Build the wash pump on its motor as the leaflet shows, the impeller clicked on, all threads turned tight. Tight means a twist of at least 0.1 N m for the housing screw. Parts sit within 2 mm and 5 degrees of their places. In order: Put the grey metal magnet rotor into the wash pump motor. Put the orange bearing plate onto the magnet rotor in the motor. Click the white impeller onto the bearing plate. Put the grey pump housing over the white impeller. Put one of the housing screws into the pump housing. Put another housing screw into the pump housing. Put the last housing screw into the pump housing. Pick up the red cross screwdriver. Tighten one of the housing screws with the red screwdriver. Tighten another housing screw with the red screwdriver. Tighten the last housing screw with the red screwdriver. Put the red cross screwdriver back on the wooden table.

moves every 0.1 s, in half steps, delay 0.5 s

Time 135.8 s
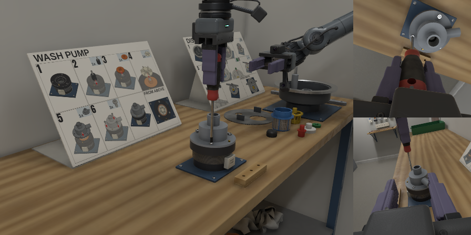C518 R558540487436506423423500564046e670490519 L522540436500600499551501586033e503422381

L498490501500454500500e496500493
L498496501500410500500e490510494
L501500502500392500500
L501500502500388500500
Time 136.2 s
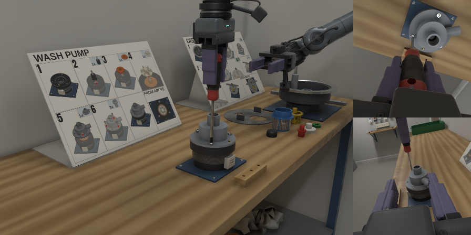C518 R558540487436506423423500564046e670490519 L522540436500600499551501586033e503422381

L499500502501388502500
L498500501501388502500
L500500500500386500500e486520496
L498500501500386500500
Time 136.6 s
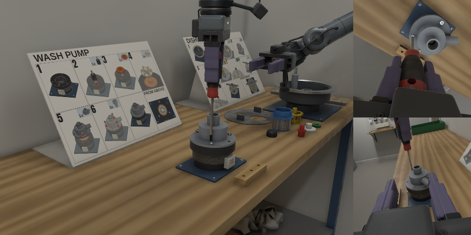C518 R558540487436506423423500564046e670490519 L522538436500600500519500598033e502422380

L498500501500388500500
L498498499500388500500e486520496
L499500498500386500500
L500500500500386500500
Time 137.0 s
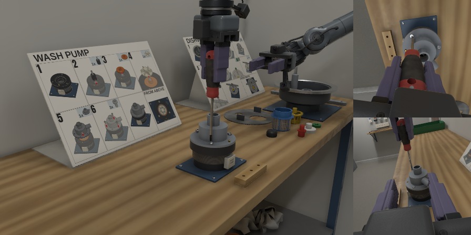C518 R558540487436506423423500564046e670490519 L522538436500600500438500579033e497428378

L500500500500388500500e491520498
L499500498498388501500
L499500498498386501500
L500500500500386500500e491518496
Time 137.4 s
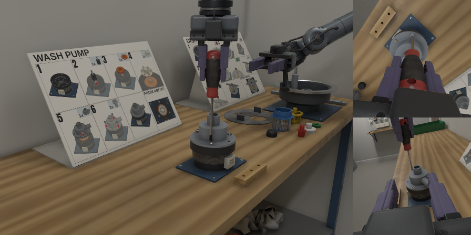C518 R558540487436506423423500564046e670490519 L521538436500600500400500505033e494432377

L500500500501388502500
L501500498501388502500
L501500498500388500500e493518498
L501500498500388500500e500500500
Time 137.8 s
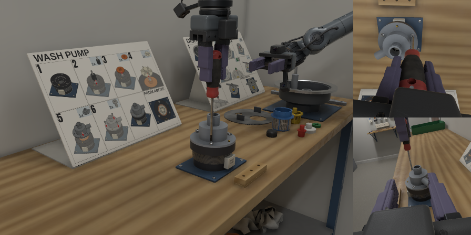C518 R558540487436506423423500564046e670490519 L521538436500600499440500420033e491438376

L500500500500386500500e504492501
L502500501500394500500
L502508499500436500500
L500514500500486500500
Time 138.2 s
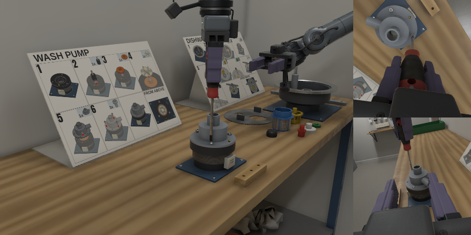C518 R558540487436506423423500564046e670490519 L521538436500600500511500401033e489442376

L498510501500544500500e503494503
L498506501500590500500e507482504
L500506500500610500500
L500506500500614500500
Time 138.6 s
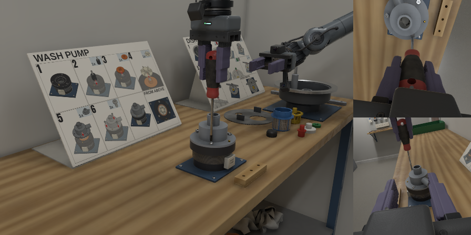C518 R558540487436506423423500564046e670490519 L521538436500600500581500441033e489442376

L500506500500616500500
L500506500500616500500
L500506500500614500500
L499506498500614500500
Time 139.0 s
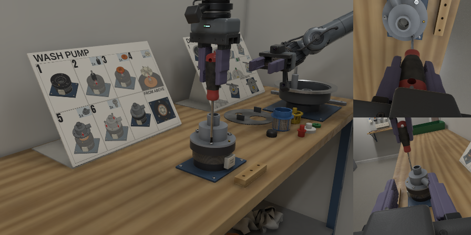C518 R558540487436506423423500564046e670490519 L521540436500600500564500423033e489441376

L499506498500616500500e512480505
L500506500500616500500
L500506500501614502500
L502506499501614502500e515478508
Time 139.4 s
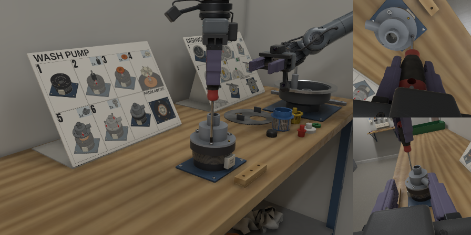C518 R558540487436506423423500564046e670490519 L521540436500600499473500404033e491438377

L500506500500614500500
L500506500500616500500
L501506498502616501500e517476508
L501506498502616501500
